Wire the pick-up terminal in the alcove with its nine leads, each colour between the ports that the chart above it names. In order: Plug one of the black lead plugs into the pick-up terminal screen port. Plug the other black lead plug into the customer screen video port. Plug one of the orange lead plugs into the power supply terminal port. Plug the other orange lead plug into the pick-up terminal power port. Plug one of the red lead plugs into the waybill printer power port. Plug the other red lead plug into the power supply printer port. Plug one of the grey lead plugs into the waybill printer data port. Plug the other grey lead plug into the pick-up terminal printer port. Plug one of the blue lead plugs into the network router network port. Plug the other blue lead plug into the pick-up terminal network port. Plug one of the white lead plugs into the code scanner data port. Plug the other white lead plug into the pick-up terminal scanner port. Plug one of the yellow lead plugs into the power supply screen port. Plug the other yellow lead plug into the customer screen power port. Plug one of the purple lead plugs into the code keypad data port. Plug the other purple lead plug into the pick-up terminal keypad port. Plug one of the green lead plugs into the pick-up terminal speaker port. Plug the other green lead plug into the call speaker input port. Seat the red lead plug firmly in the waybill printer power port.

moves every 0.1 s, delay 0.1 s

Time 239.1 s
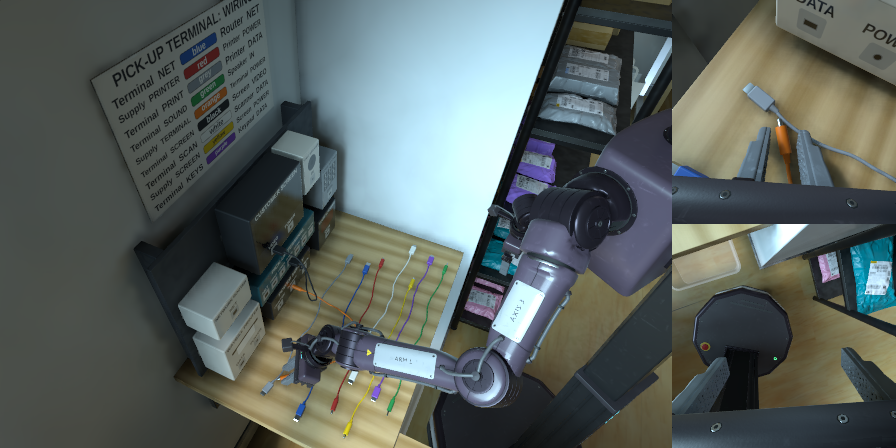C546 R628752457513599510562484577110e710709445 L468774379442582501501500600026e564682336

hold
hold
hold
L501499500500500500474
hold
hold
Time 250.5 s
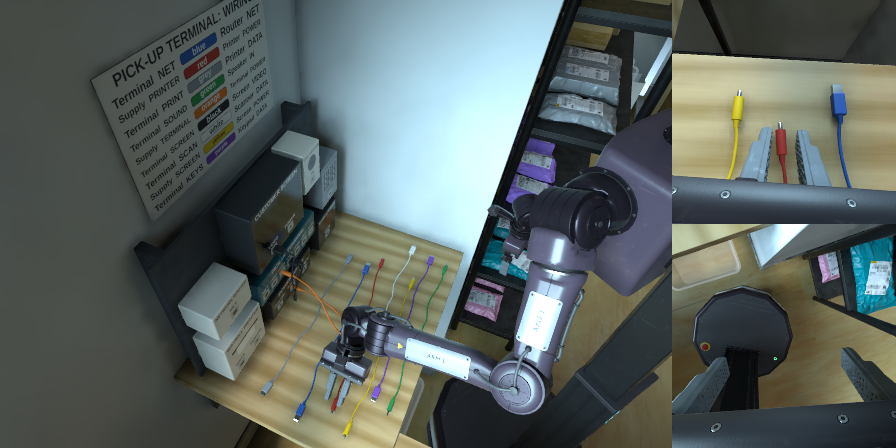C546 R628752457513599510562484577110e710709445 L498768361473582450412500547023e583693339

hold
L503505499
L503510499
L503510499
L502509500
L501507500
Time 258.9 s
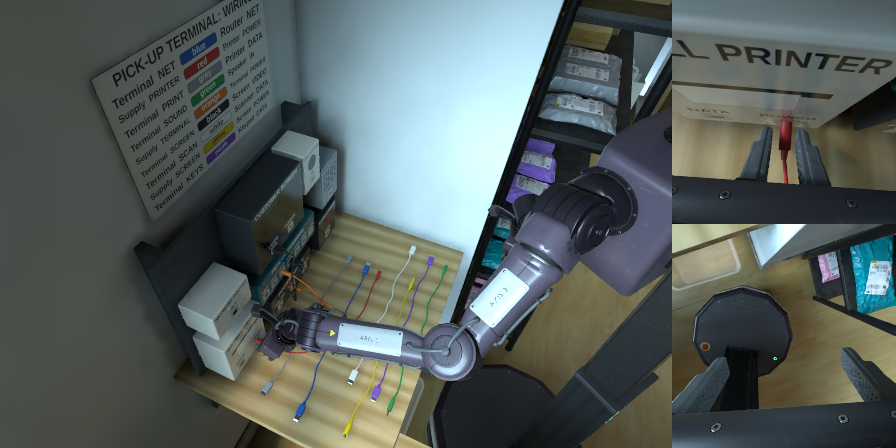C546 R628752457513599510562484577110e711708445 L452764397449582525544499590022e552680347

L508495496
L518492494500502500500
L528489491500504500500
L539489490499507500500e519488470
L548489490499511499500
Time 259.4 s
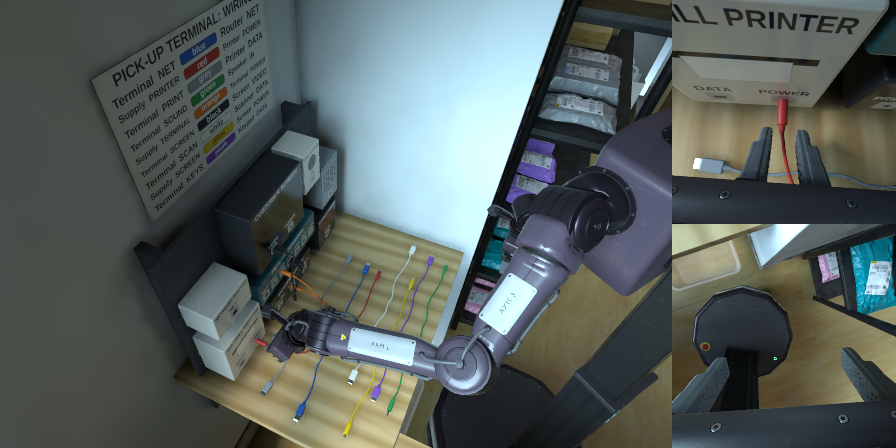C546 R628752457513599510562484577110e711708445 L464760394451583527549500587022e559677336

L553490490499513498500
L554491491499514498500
L554491492499515498500e534491477
L555491491499516499500e542501483
L556492493499516499500e547509490
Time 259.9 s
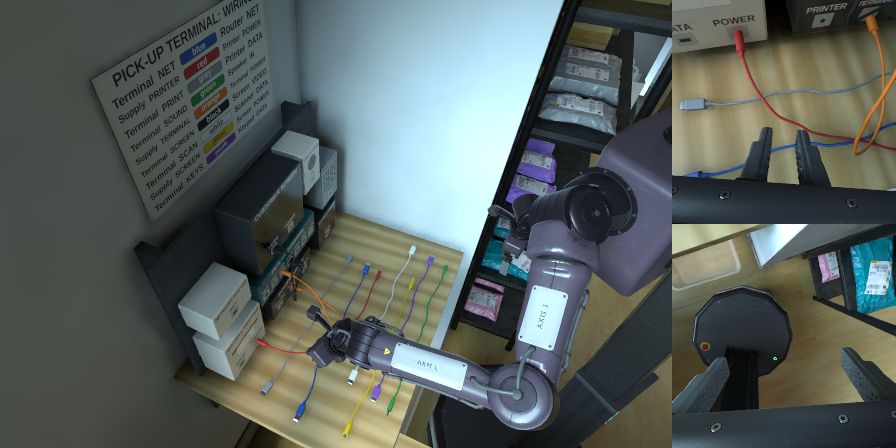C546 R628752457513599510562484577110e710709445 L493755388462585537571501571022e578671322

L556492498499516499500e547513497
L551494510500517499500e539518505
L543499527500518499500e523520510
L534502542501517500500
L527504549502516500500
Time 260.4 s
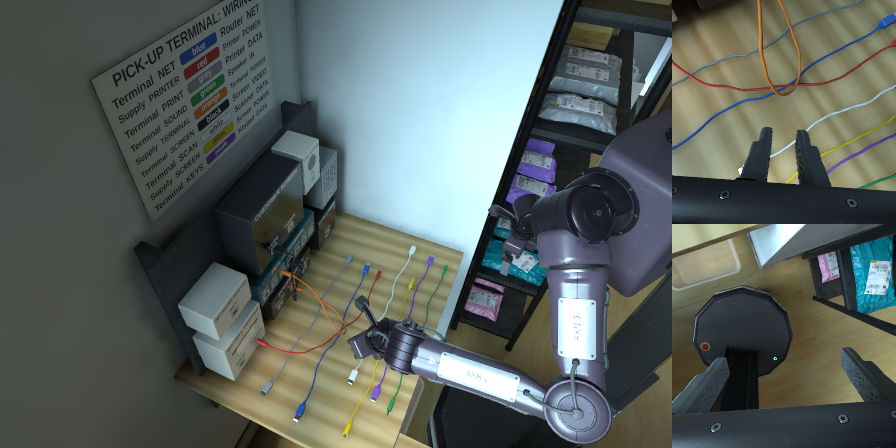C546 R628752457513599510562484577110e710709445 L518753398476585547589500545022e595679323

L523504551502515500500
L522503551502515501500
L522503551502515501500
L522504551502515500500e472510516
L520506550501515500500e468510520
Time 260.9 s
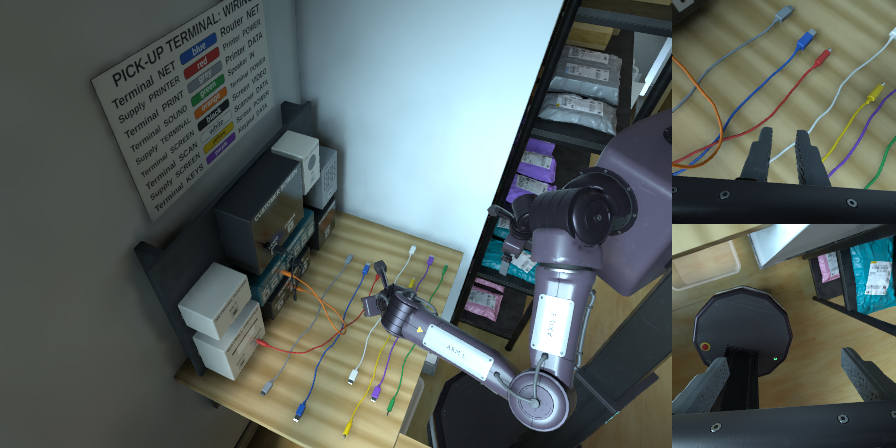C546 R628752457513599510562484577110e710709445 L530756427490583554598500518022e583685331

L516509549501516500500
L511513547502517500500
L505517544502518500500
L501517538501517500500
L500514531501514500500
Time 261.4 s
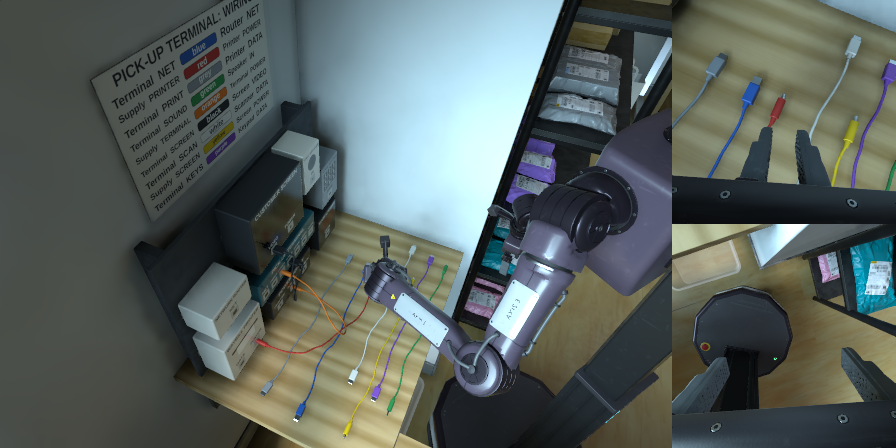C546 R628752457513599510562484577110e710709445 L534764452508582556599500485022e565692349

L500510522501510500500
L501506513500507500500
L501503506500504500500
hold
L502499500
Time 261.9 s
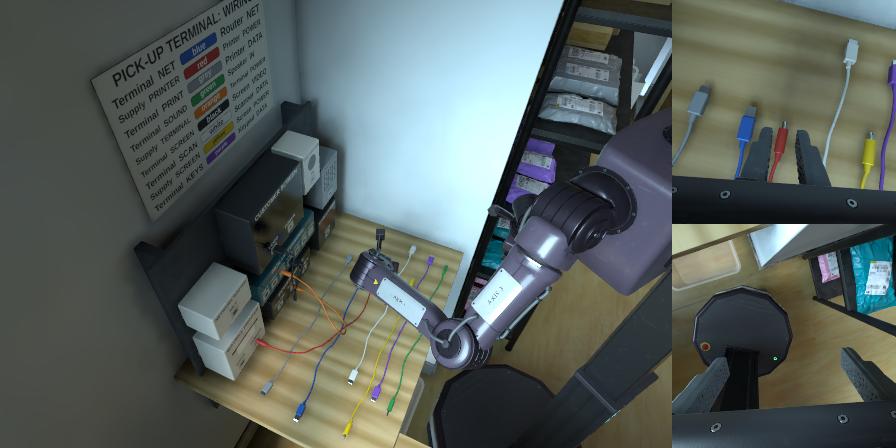C546 R628752457513599510562484577110e710709446 L533768459515582556596500474022e560694358

hold
L501499500
hold
hold
L501500501
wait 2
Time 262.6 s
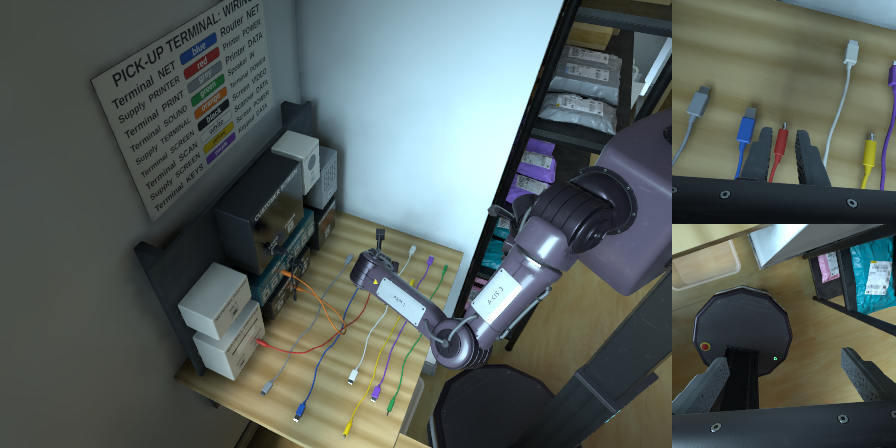C546 R628752457513599510562484577110e710709445 L533768460515582556597500474022e560694359

hold
L500505500
L500511500
L501512500
L501510499500501501500
L501507499
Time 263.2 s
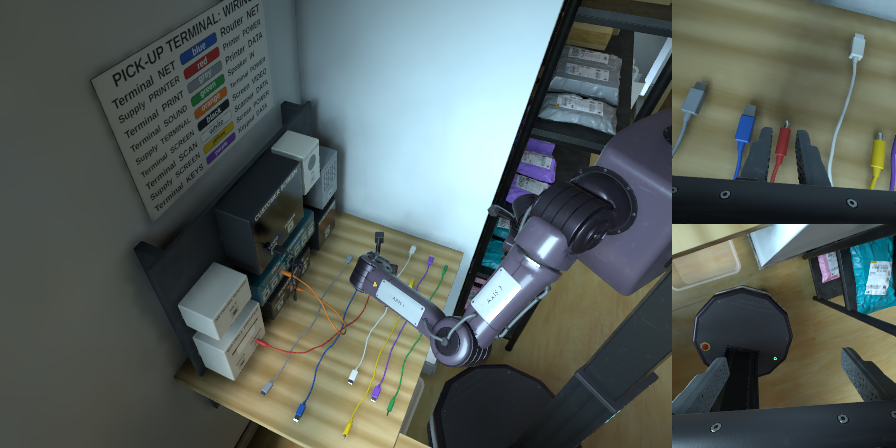C546 R628752457513599510562484577110e710709445 L533773460515582556596500474022e561695360

L501504500500500500500
L501502500
hold
hold
L501499500500500500478
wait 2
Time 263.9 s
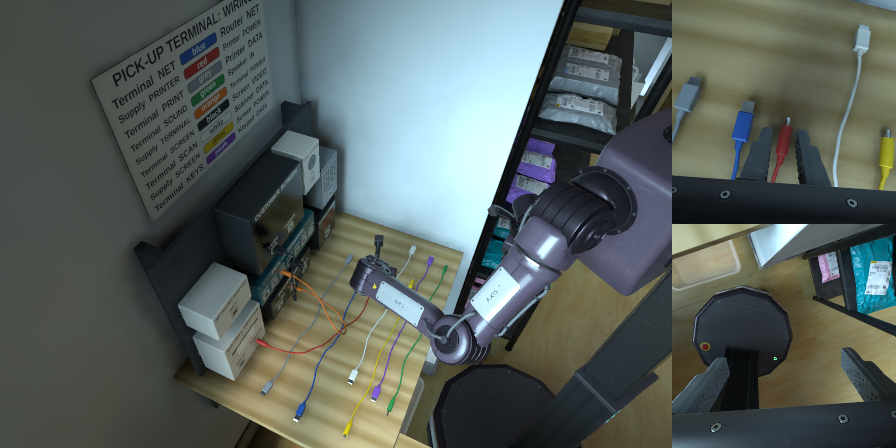C546 R628752457513599510562484577110e710709445 L533775460516582555596500473022e561695361

hold
hold
hold
L501498499
L502492495500498500500
L503486490500495500500
